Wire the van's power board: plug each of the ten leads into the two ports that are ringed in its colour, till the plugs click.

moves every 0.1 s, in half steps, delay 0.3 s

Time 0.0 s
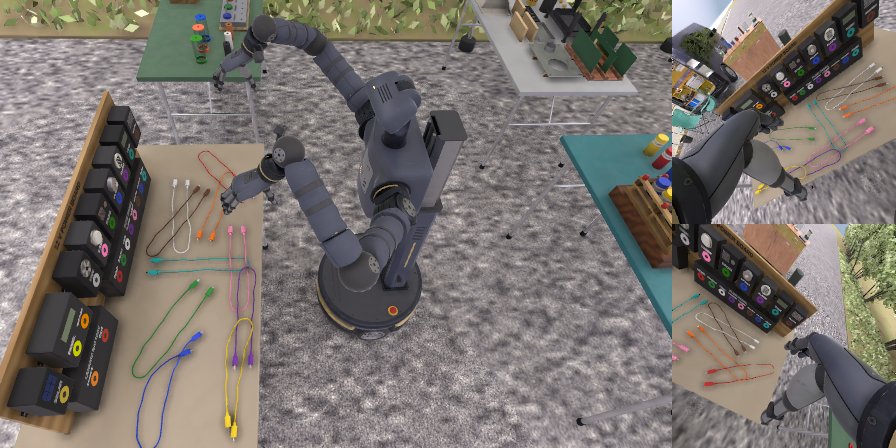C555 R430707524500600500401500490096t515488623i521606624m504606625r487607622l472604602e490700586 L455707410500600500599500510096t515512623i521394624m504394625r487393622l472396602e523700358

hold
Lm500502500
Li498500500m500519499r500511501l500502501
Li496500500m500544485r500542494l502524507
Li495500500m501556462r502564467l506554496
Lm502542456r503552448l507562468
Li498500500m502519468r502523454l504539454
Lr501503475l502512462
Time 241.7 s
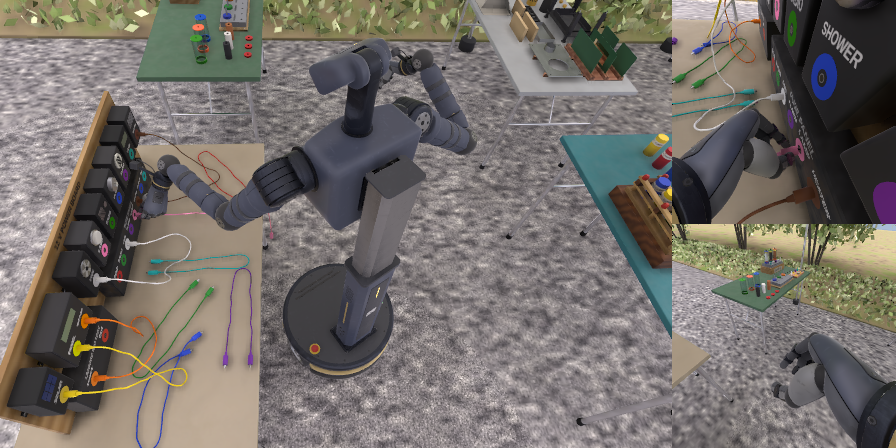C555 R547733575449585485471500596013t515527624i516567626m506543574r490540566l478539560e623739511 L340798461436577506486480597000t516463623i516442626m507455563r490457556l478458551e429759435

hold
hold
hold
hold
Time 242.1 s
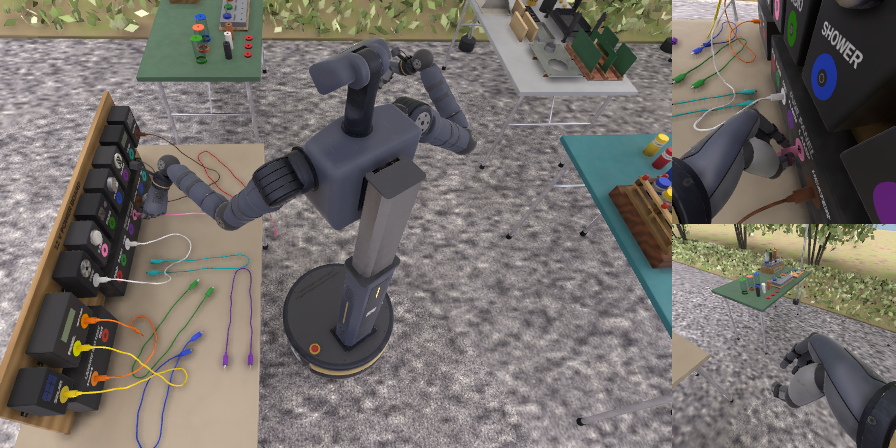C555 R547733575449585485471500596013t515527624i516567626m506543574r490540566l478539560e623739511 L340798461436577506486480597000t516463623i516442626m507455563r490457556l478458551e429759435

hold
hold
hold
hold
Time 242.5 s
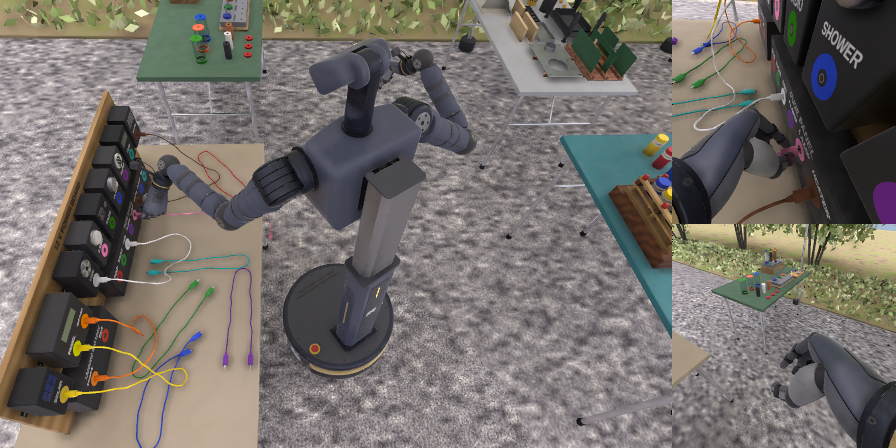C555 R547733575449585485471500596013t515527624i516567626m506543574r490540566l478539560e623739511 L340798461436577506486480597000t516463623i516442626m507455563r490457556l478458551e429759435

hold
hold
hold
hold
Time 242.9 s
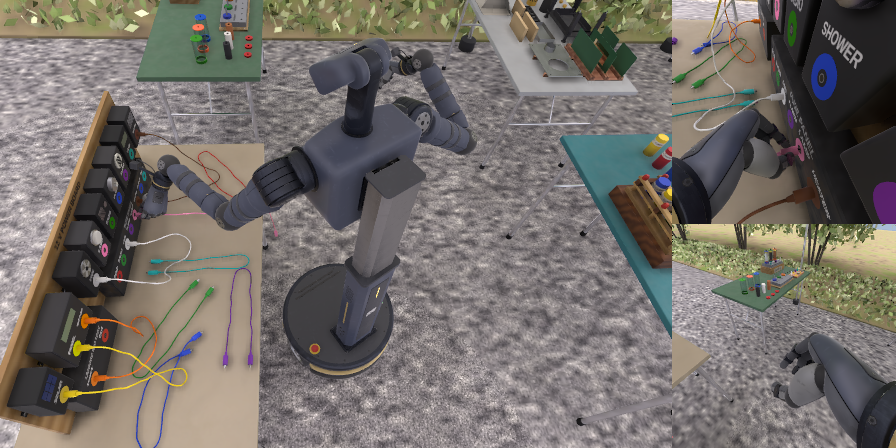C555 R547733575449585485471500596013t515527624i516567626m506543574r490540566l478539560e623739511 L340798461436577506486480597000t516463623i516442626m507455563r490457556l478458551e429759435

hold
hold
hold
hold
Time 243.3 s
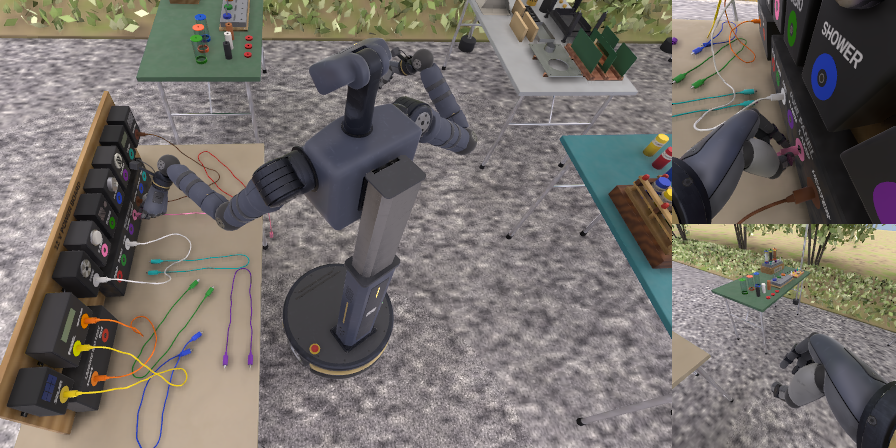C555 R547733575449585485471500596013t515527624i516567626m506543574r490540566l478539560e623739511 L340798461436577506486480597000t516463623i516442626m507455563r490457556l478458551e429759435

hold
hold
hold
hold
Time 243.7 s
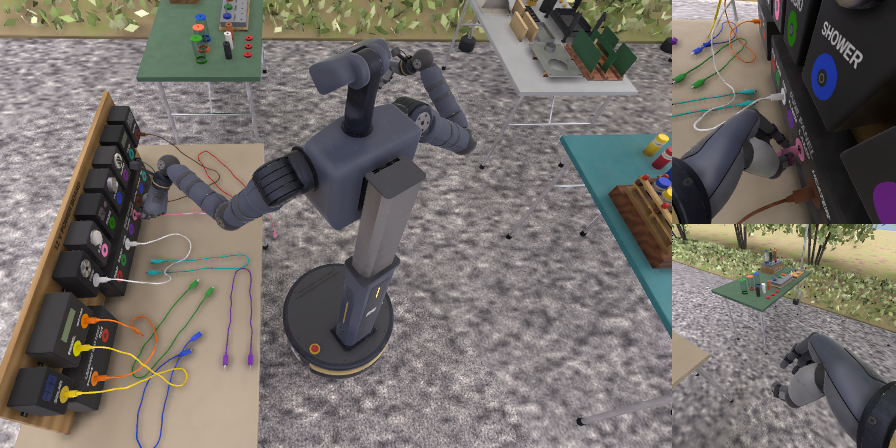C555 R547733575449585485471500596013t515527624i516567626m506543574r490540566l478539560e623739511 L340798461436577506486480597000t516463623i516442626m507455563r490457556l478458551e429759435

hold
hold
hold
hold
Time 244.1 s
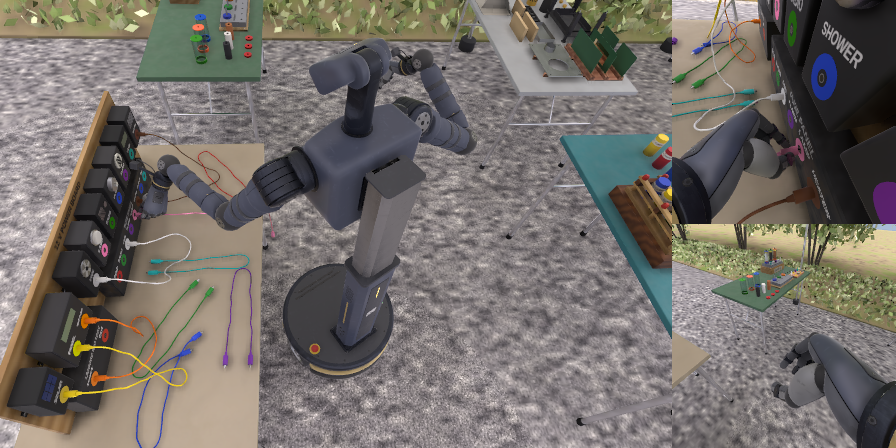C555 R547733575449585485471500596013t515527624i516567626m506543574r490540566l478539560e623739511 L340798461436577506486480597000t516463623i516442626m507455563r490457556l478458551e429759435

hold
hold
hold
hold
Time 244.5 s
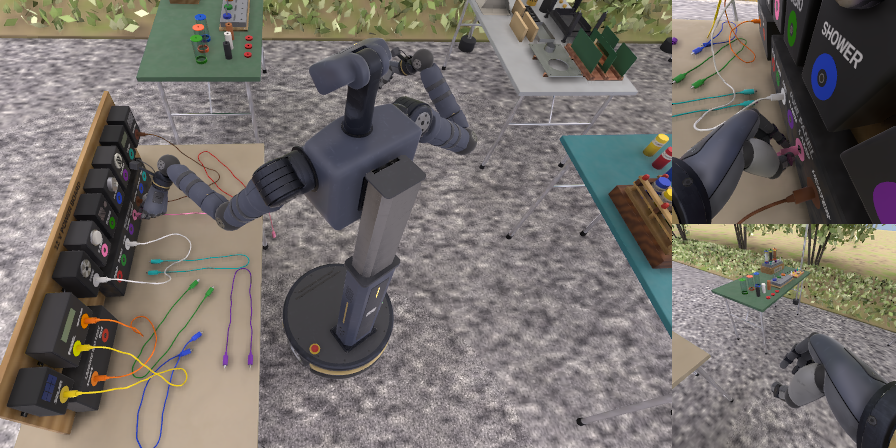C555 R547733575449585485471500596013t515527624i516567626m506543574r490540566l478539560e623739511 L340798461436577506486480597000t516463623i516442626m507455563r490457556l478458551e429759435

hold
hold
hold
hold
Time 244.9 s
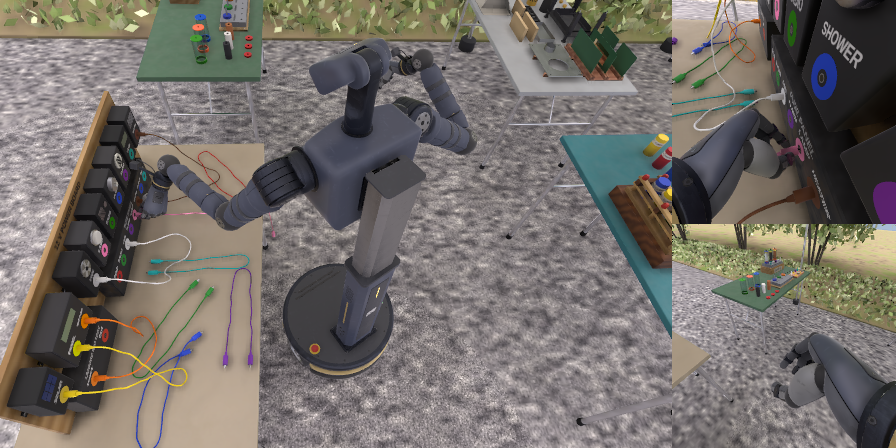C555 R547733575449585485471500596013t515527624i516567626m506543574r490540566l478539560e623739511 L340798461436577506486480597000t516463623i516442626m507455563r490457556l478458551e429759435

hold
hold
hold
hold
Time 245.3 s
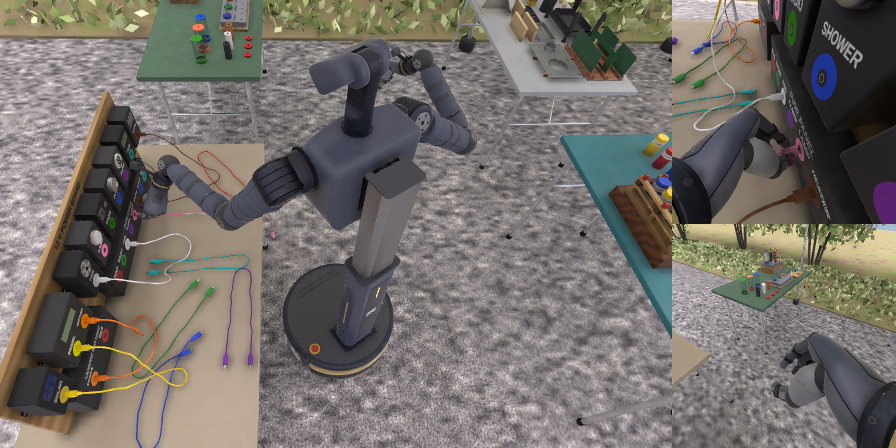C555 R547733575449585485471500596013t515527624i516567626m506543574r490540566l478539560e623739511 L340798461436577506486480597000t516463623i516442626m507455563r490457556l478458551e429759435

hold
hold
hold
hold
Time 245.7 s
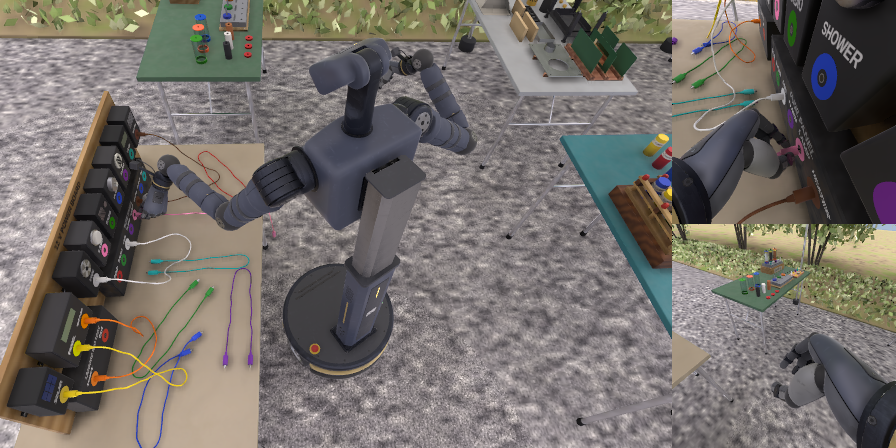C555 R547733575449585485471500596013t515527624i516567626m506543574r490540566l478539560e623739511 L340798461436577506486480597000t516463623i516442626m507455563r490457556l478458551e429759435

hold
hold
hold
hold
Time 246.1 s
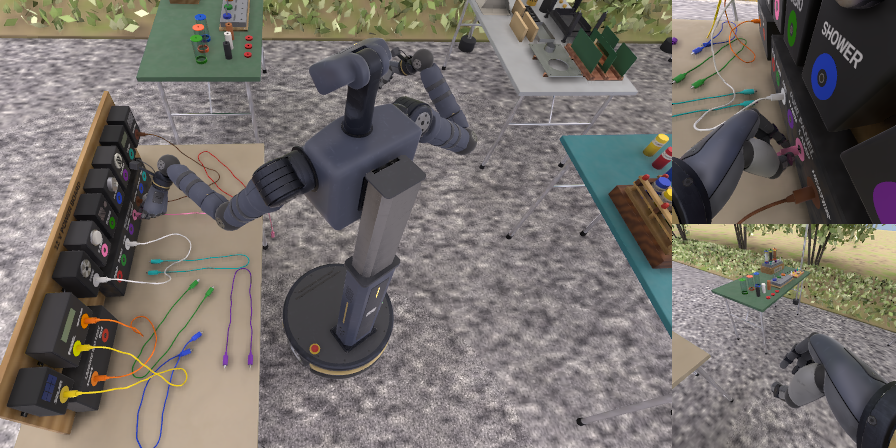C555 R547733575449585485471500596013t515527624i516567626m506543574r490540566l478539560e623739511 L340798461436577506486480597000t516463623i516442626m507455563r490457556l478458551e429759435

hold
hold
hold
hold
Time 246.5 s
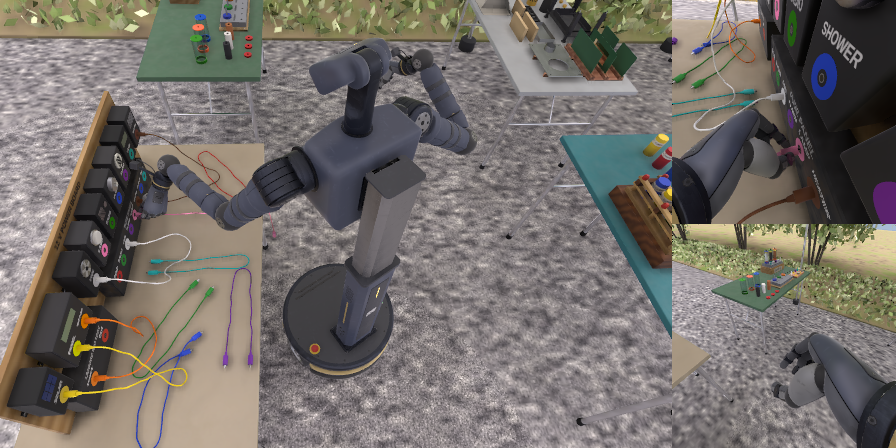C555 R547733575449585485471500596013t515527624i516567626m506543574r490540566l478539560e623739511 L340798461436577506486480597000t516463623i516442626m507455563r490457556l478458551e429759435

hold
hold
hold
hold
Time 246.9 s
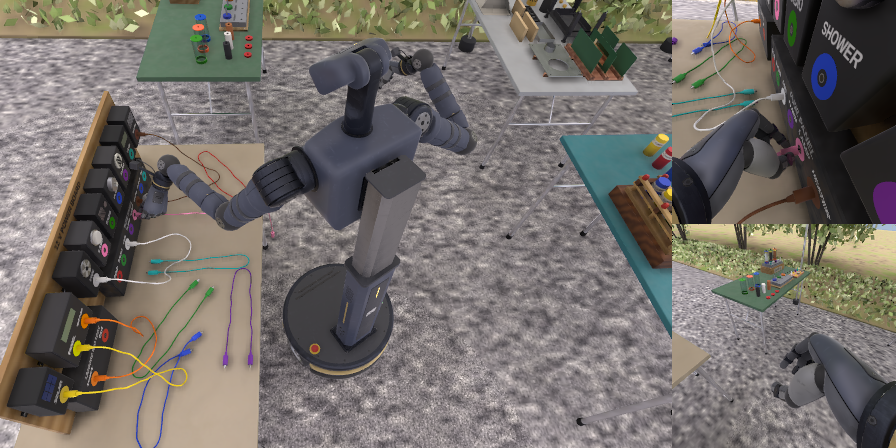C555 R547733575449585485471500596013t515527624i516567626m506543574r490540566l478539560e623739511 L340798461436577506486480597000t516463623i516442626m507455563r490457556l478458551e429759435

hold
Lt507484494i505524489
hold
hold
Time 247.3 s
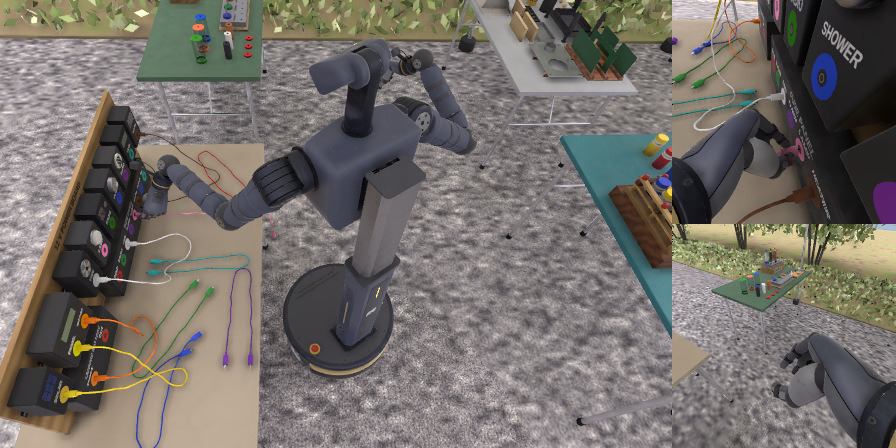C555 R547733575449585485471500596013t515527624i516567626m506543574r490540566l478539560e623739511 L340798461436577506486480597000t516463623i516442626m507455563r490457556l478458551e429759435

hold
hold
hold
hold
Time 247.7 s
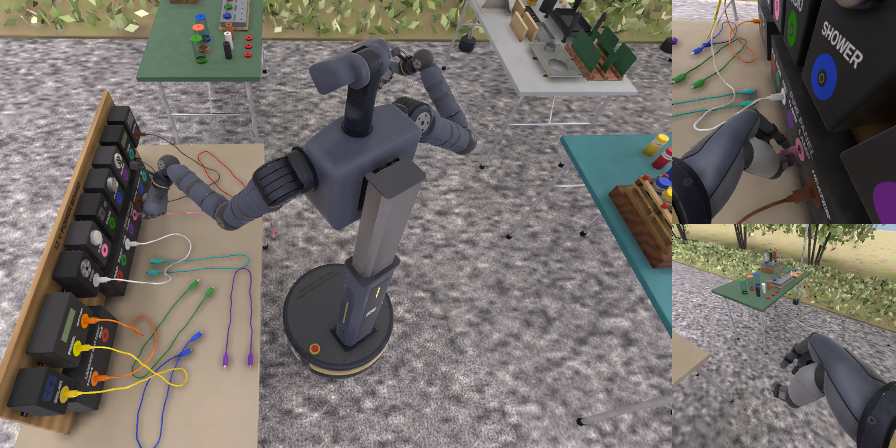C555 R547733575449585485471500596013t515527624i516567626m506543574r490540566l478539560e623739511 L340798461436577506486480597001t517464624i516443625m507455563r490457556l478458551e429759435

hold
hold
hold
L492502498t504486496i503518493
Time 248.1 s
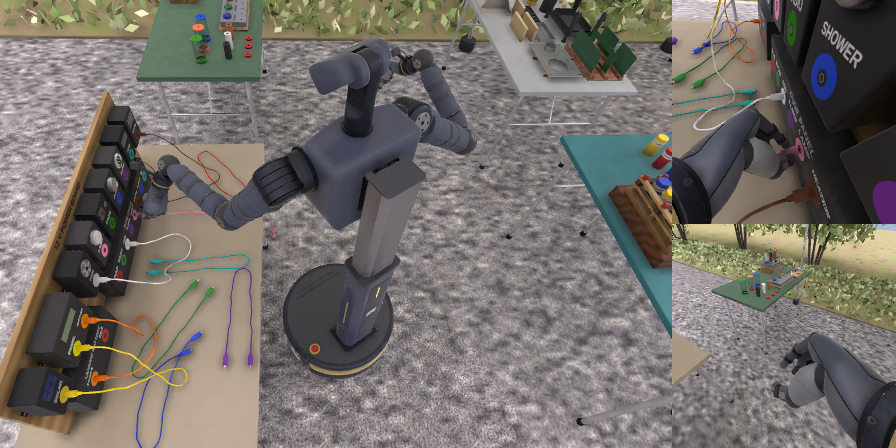C555 R547733575449585485471500596013t515527624i516567626m506543574r490540566l478539560e623739511 L340798461436577506486480597001t517465624i516443625m507455563r490457556l478458551e429759435

L497500497500500500500t502495499i501507498
L499500498t500501500i500499500
L500502498t500501500i500498500
L502502499t500502500i499497500
L504502499500500502500t500503500i499496500
